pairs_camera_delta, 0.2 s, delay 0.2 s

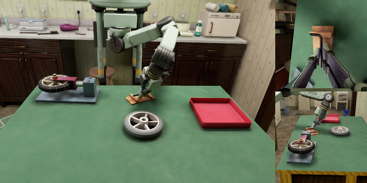R 24 7 915, -28 54 79, 39 82 -42, 5. Base. Camera 486, 4 -88 -48

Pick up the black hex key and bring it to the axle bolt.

position x=-52 y=-61 z=-23 rotation rx=-8.1 ry=+4.7 rz=+17.9 grip=-5 | base forward=+0 left=+0 turn_left=+0.0
